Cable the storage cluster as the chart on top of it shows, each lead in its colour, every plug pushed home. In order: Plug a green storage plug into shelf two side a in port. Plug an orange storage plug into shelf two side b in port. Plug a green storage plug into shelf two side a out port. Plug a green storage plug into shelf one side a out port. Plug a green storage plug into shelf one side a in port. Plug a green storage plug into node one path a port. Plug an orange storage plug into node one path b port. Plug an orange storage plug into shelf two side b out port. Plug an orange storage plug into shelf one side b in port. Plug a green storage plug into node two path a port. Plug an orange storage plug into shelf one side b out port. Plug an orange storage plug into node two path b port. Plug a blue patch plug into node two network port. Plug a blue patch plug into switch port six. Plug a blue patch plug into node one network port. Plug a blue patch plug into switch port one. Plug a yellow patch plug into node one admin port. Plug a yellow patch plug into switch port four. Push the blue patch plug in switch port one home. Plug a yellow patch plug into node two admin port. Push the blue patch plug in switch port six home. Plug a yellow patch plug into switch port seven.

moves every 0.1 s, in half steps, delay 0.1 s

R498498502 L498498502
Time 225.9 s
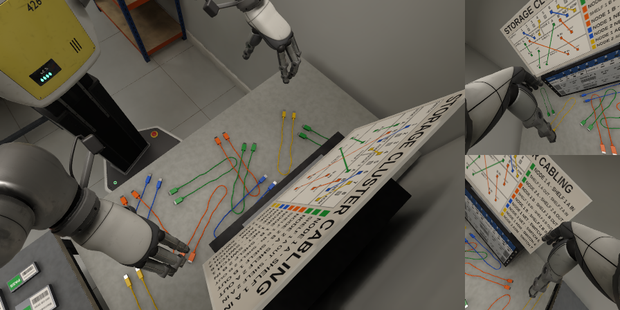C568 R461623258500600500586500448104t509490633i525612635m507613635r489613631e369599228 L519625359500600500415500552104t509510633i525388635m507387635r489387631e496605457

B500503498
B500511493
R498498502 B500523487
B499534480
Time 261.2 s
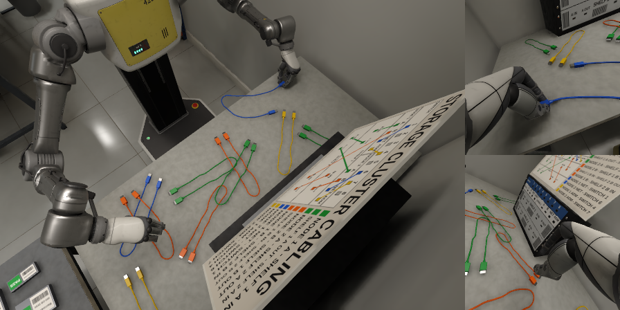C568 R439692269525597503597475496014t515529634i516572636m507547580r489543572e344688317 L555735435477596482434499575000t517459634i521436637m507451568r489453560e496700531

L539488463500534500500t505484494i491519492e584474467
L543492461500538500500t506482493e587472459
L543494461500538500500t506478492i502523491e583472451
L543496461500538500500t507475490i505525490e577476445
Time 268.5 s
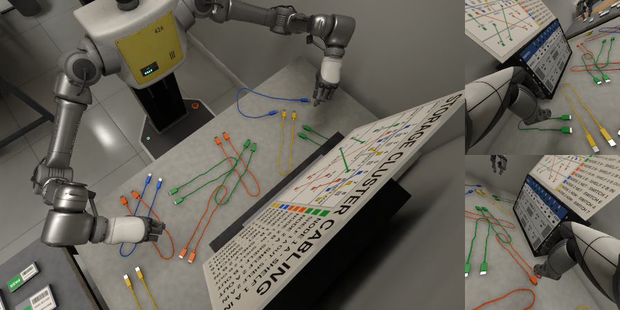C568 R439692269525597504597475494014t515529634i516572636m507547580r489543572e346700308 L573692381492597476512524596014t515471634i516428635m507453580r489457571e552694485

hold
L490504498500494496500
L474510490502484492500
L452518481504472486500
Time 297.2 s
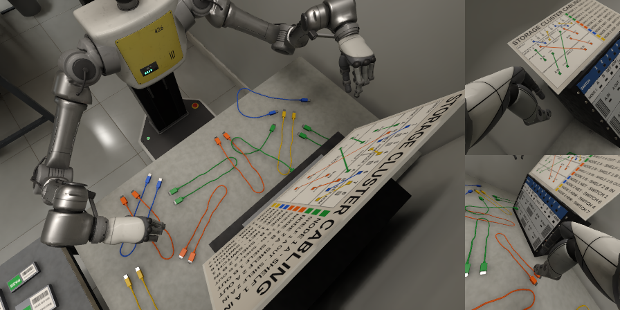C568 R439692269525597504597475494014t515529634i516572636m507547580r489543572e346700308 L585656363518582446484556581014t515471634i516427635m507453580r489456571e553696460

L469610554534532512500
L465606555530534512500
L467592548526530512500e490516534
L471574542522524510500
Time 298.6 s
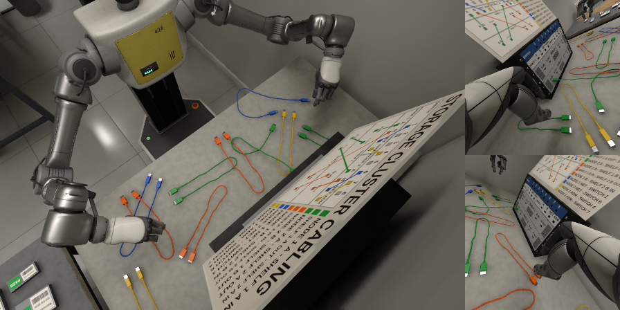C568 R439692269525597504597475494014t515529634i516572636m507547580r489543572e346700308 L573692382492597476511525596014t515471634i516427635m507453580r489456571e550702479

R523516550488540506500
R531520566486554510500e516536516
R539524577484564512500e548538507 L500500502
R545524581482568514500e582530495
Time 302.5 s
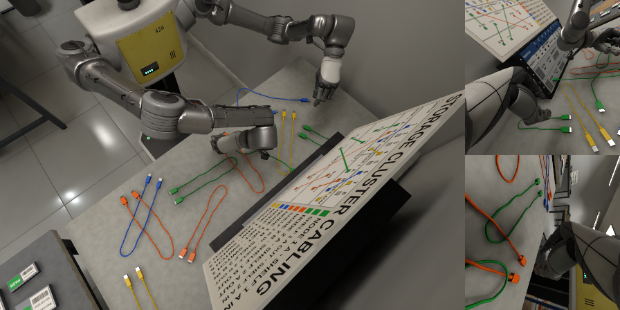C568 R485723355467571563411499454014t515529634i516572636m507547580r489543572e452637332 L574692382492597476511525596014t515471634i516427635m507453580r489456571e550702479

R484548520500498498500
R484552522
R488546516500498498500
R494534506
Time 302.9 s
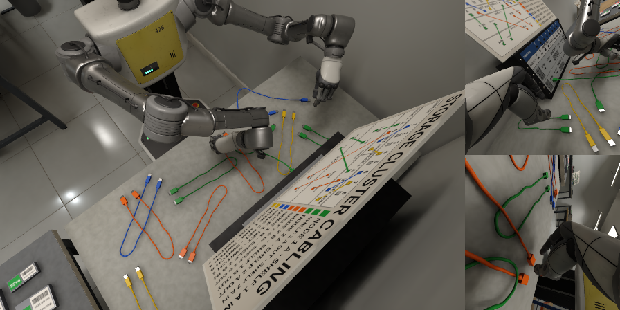C568 R482734360467571563411500453014t515529634i516572636m507547580r489543572e453643332 L574692382492597476511525596014t515471634i516427635m507453580r489456571e550702479

R496518500
hold
hold
hold
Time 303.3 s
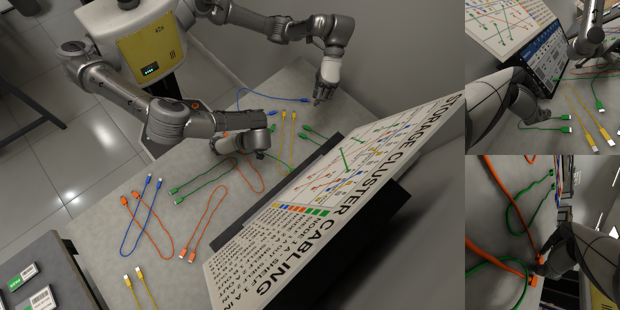C568 R482737360467571562412500453014t515529634i516571635m507547580r489543572e454644332 L573692382492597476511525596014t515471634i516427635m507453580r489456571e550702479

Rt500502500i500498500
Rt501505500i501495500
Rt501505500
R498504502t501505500i501494500
Rt501504500i501493500
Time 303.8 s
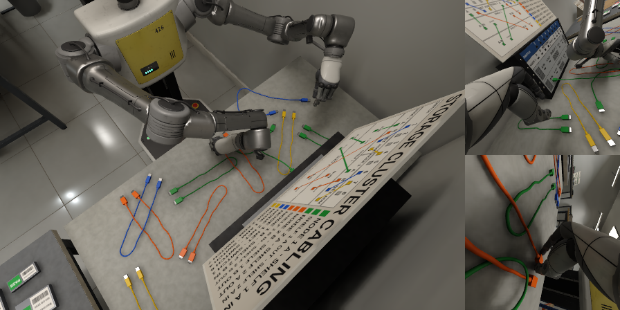C568 R481737359467571562412500453010t516532634i516570636m507547580r489543572e454644332 L573692382492597476511525596014t515471634i516427635m507453580r489456571e550702479

Rt501505500i501492499
Rt501505500i502491499
Rt501505500i502489499
Rt501506500
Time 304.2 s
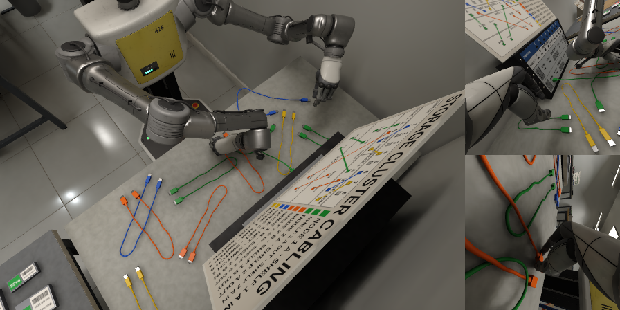C568 R482736359467571562412500453006t516536635i516569637m507547580r489543572e454644332 L573692382492597476511525596014t515471634i516427635m507453580r489456571e550702479

Rt500502499
Rt501511496i503483494m500500499r500500499
Rt502521492i505473490m500500497r500500497
R498504504t503528489i506466485
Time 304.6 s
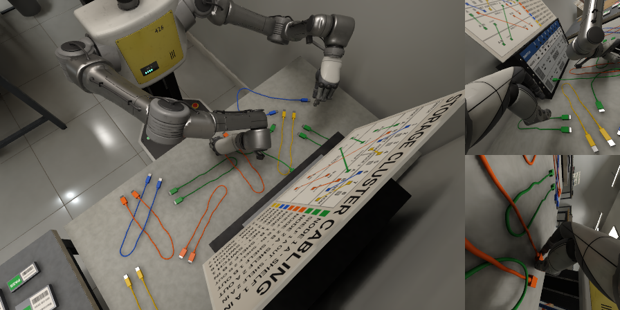C568 R481736359467571562412500453003t517538634i516568637m507547580r489543571e454644332 L573692382492597476511525596014t515471634i516427635m507453580r489456571e550702479

R500492504t502526489m500500496r500500497
R500480504t502525490i506466485m500500497r500500497
R498472502t502522491i504470487m500500497r500500497
R496470500t501515495i502478492m500500497r500500497e502480504
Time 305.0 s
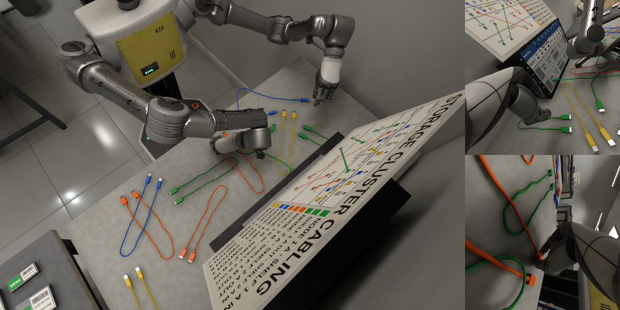C568 R482735360467571562412500453002t517539634i518567637m507547576r489543568e453643332 L574692382492597476511525596014t515471634i516427635m507453580r489456571e550702479

R496480500t501512496i503482494m500500497r500501497
Rt502514496m500500497r500501497
Rt502514496m500500497r500501497
Rt502515496m500500497r500501497
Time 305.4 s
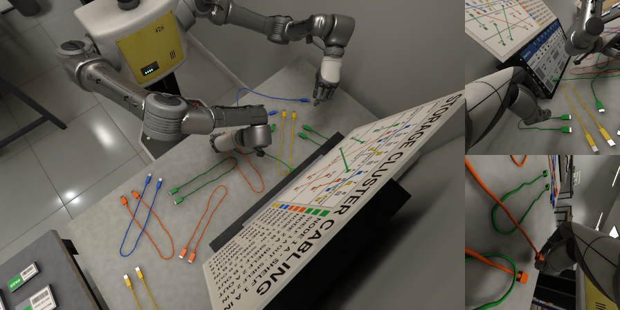C568 R482731360467571562412501453004t516537635i517566637m507547572r489544564e453639332 L573692382492597476511525596014t515471634i516427635m507453580r489456571e550702479

hold
R496496500t502517495i502482494m500501498r500501499
R498480500t502519493i502480493m500501498r500502499
R498462498500496502500t503519493
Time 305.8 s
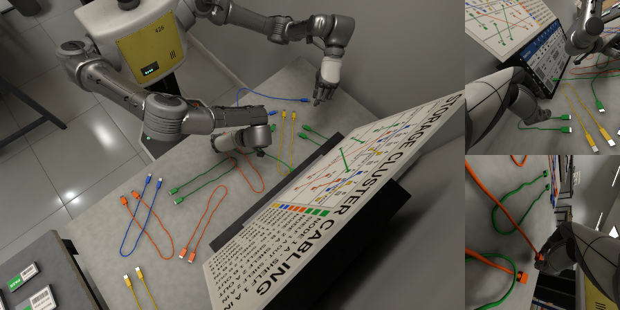C568 R482731360467571562412501453004t516537635i517565637m507548569r489545561e453639332 L574692382492597476511525596014t515471634i516427635m507453580r489456571e550702479

R502462492500484502500t503519493
R506472484500470500500t503518494
R512482474500454500500t503520493i504478492
R514484466500440500500t503524491i504474490
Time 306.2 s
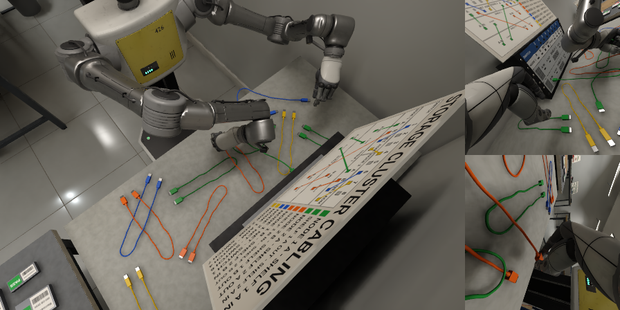C568 R482724358460571558418500443004t516537634i516566637m507549568r489547560e453635334 L573692382492597476511525596014t515471634i516427635m507453580r489456571e550702479

R515486464498432500500t504527489i506471488
R515486464498430500500t504530487i506468486e516488532
R513488464500428500500t505533485i507465483e515466540
R513488462500428498500t505536483i508462481e510460534
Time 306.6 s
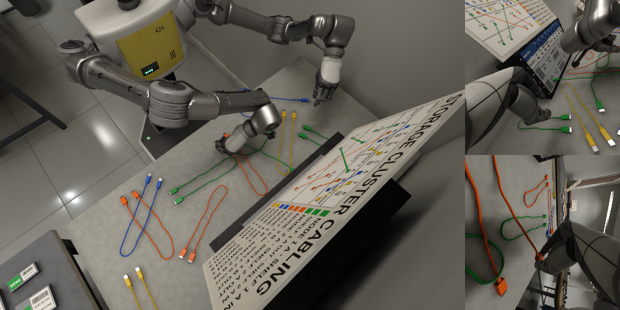C568 R486721348435570529459500409003t516538634i517565637m507549568r489547560e458631342 L574692382492597476511525596014t515471634i516427635m507453580r489456571e550702479

R511490462498428498500t505536483
R509492462498428498500t505536483
R509494462500428498500t505535483
R507496462500428498500t505535483e476478472
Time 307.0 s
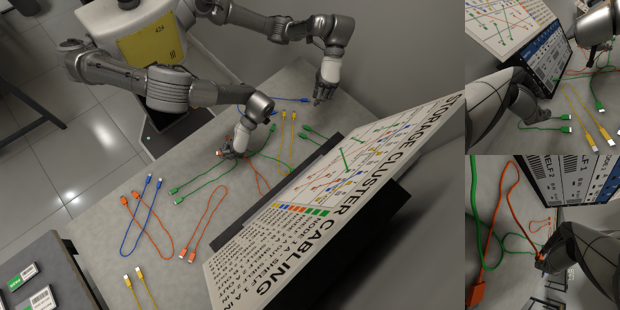C568 R488719339429570497505500400003t516538634i517565637m507549568r489547560e457625343 L574692382492597476511525596014t515471634i516427635m507453580r489456571e550702479

R507498462500428498500t505535484
R505498460500428498500t505535484
R505498460500428500500t505535484
R503500460502428500500t505535483
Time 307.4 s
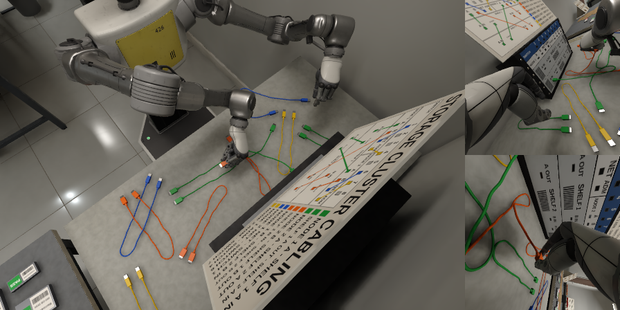C568 R491718329441571461555500416003t516538634i517565637m507549568r489547560e451619337 L574692382492597476511525596014t515471634i516427635m507453580r489456571e550702479

R503502458502428498500t505535483
R501502458502428498500t505535484
R499504458502428500500t505535484e413514413
R499506458502428500500t505535484e386546390
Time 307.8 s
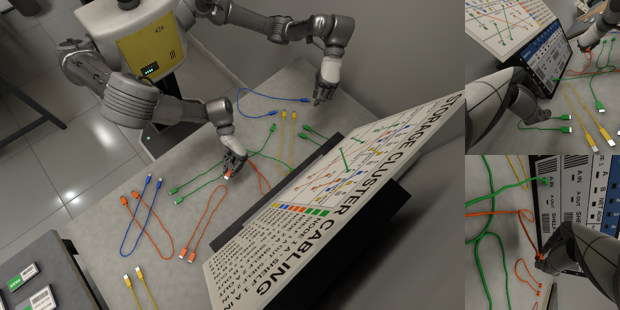C568 R494718319469570436590500456003t516538634i517565637m507549568r489547560e439615326 L574692382492597476511525596014t515471634i516427635m507453580r489456571e550702479

R499506454502428498500t505535484e364568384
R499506450502428498500t505535484e361562404
R499506448502428498500t505535484
R501506450502428498500t505535484
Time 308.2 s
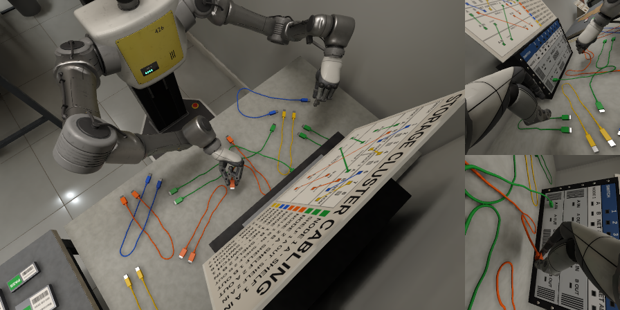C568 R497720309505571430600501508003t516538634i517565637m507549568r489547560e413625305 L573692381492597476511525596014t515471634i516427635m507453580r489456571e550702479

R501508452502432500500t505535483
R501508452500438500500t505535483
R511510448500454500500t505535484
R521512444502472500500t505535484
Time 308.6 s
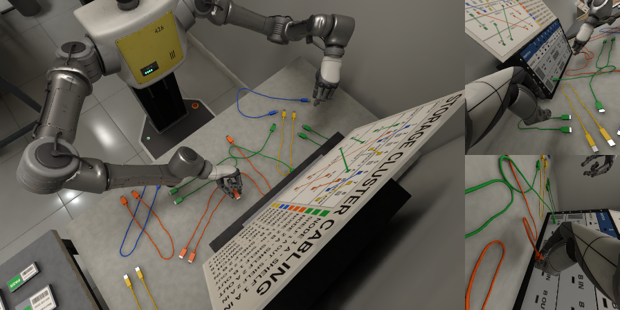C568 R500721300538571440584501554003t516538634i517565637m507549568r489547560e391634296 L573692382492597476511525596014t515471634i516427635m507453580r489456571e550702479

R527508452502486500500t505535484
R524504466t505535483
R514502484t505532486i507465484
Rt504529488i506468486
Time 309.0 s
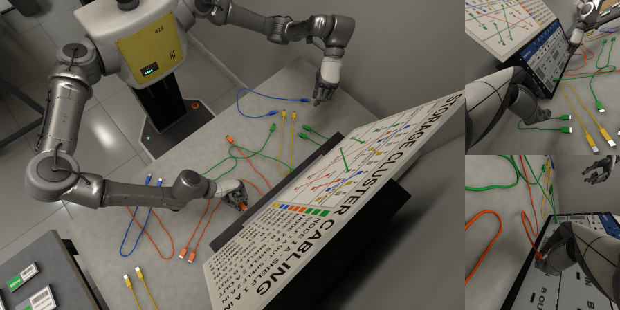C568 R505723290545571446576501565003t516538634i517565637m507549568r489547560e388644294 L573692381492597476511525596014t515471634i516427635m507453580r489456571e550702479

Rt503521492i504476491m500501499r500500499
Rt503517494i504480493
hold
R498498500t503518494m500499500
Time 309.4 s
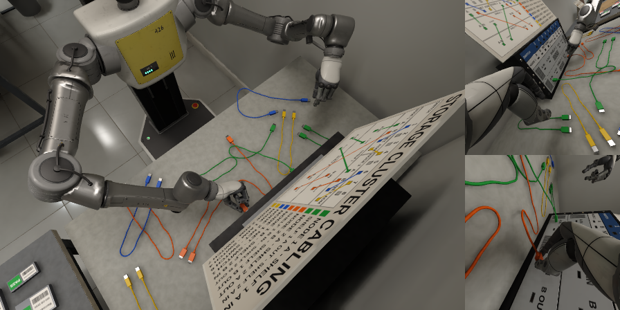C568 R506723289545571446576501565004t516538634i516566637m507549567r489547559e389645294 L573692382492597476511525596014t515471634i516427635m507453580r489456571e550702479

hold
R500496500
hold
R498498502
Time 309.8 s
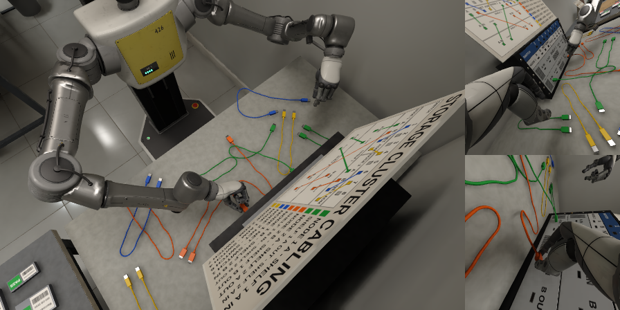C568 R506723289545571446576501565004t516538634i519566637m507548567r489547559e389645294 L573692382492597476511525596014t515471634i516427635m507453580r489456571e550702479

hold
hold
R500498498502500496500
R500498496504500494500
R500498494506502492500
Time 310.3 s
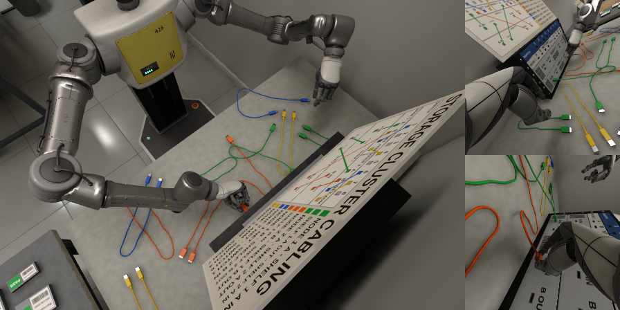C568 R507723289546571446576500565004t516538634i519566637m507548567r489547559e388646294 L574692382492597476511525596014t515471634i516427635m507453580r489456571e550702479

R500498496506502492500
R500498496504502492500t505518494r500500501
R502498494504500494500t505518494
R504498492502500496500t505518494
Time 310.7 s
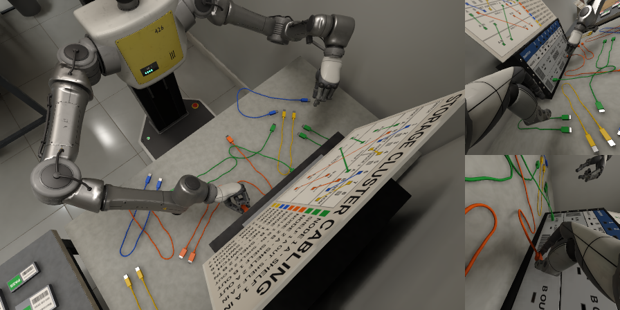C568 R507723288549570448577493564004t516538634i519566637m507548567r489547559e385653293 L573692382492597476511525596014t515471634i516427635m507453580r489456571e550702479

R506498490t505518494
R506498492t506518494
R506500494t506518494
Rt507522492i502476491m500500501
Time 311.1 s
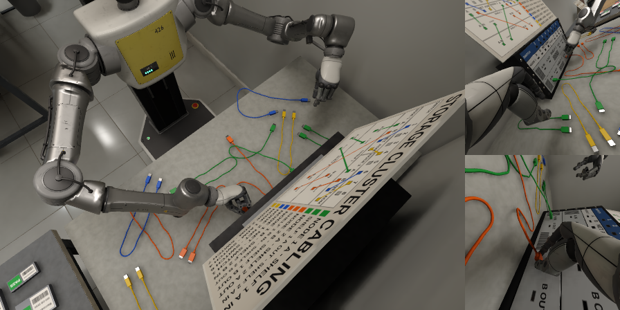C568 R508723286550570449577491564004t516538634i519566637m507548567r489547560e385656293 L573692382492597476511525596014t515471634i516427635m507453580r489456571e550702479

Rt507525491i503473489
Rt507529489i503470487
R502498492t508532486i506467485
Rt508535484i507465483
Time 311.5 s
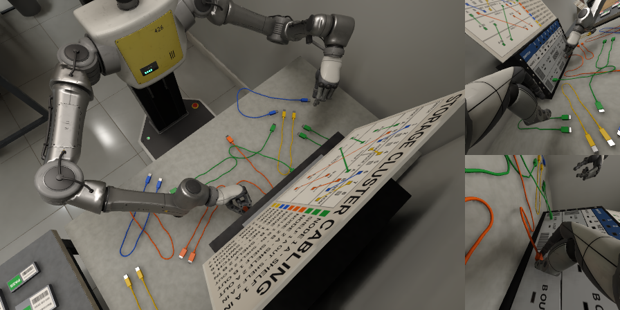C568 R509723287550570450576491564003t516537634i516565637m507548568r489547560e385656293 L573692382492597476511525596014t515471634i516427635m507453580r489456571e550702479

Rt509536483i508463482
Rt508536483
Rt508536483
hold
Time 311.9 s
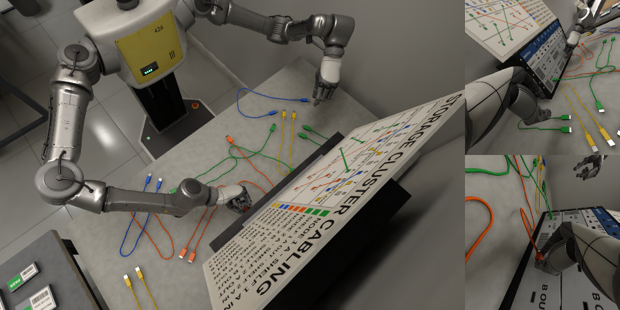C568 R509723287550570450576491564003t516538634i517565637m507548568r489547560e385656293 L573692382492597476511525596014t515471634i516427635m507453580r489456571e550702479

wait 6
R502498492
R498498496
R492496500
hold
